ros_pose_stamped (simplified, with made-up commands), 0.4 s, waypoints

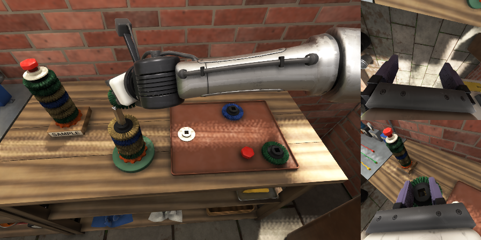R 581 109 315, 66 55 -50, 64 -77 0, 37. L 330 400 346, 0 0 -100, 0 -100 0, 94. Camera 237 -5 581, 64 -4 -77, -6 -100 0
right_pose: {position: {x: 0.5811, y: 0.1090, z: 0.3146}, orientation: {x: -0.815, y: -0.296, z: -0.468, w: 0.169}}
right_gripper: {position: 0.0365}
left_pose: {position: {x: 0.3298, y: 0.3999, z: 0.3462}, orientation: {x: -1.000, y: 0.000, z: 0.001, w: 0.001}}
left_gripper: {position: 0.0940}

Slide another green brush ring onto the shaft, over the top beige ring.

right_pose: {position: {x: 0.5745, y: 0.1462, z: 0.3041}, orientation: {x: -0.814, y: -0.298, z: -0.468, w: 0.172}}
right_gripper: {position: 0.0000}
left_pose: {position: {x: 0.3298, y: 0.3997, z: 0.3462}, orientation: {x: -1.000, y: 0.000, z: 0.000, w: 0.000}}
